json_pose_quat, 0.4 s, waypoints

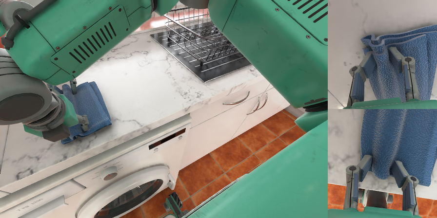R 407 72 934, 35 0 -94, 1 -100 0, 39. L 579 73 933, 0 0 -100, 1 -100 0, 25. Base. Camera 111 -37 1259, 57 -32 -76, -48 -88 0
{"right": {"position": [0.407, 0.072, 0.934], "rotation": [0.001, -0.984, -0.005, -0.176], "gripper": 0.039}, "left": {"position": [0.579, 0.073, 0.933], "rotation": [0.002, 1.000, 0.004, 0.002], "gripper": 0.025}, "base": [0.000, 0.000, 0.000]}

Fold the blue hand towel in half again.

{"right": {"position": [0.407, 0.071, 0.932], "rotation": [0.001, -0.984, -0.006, -0.175], "gripper": 0.020}, "left": {"position": [0.579, 0.074, 0.929], "rotation": [0.001, 1.000, 0.006, -0.002], "gripper": 0.010}}
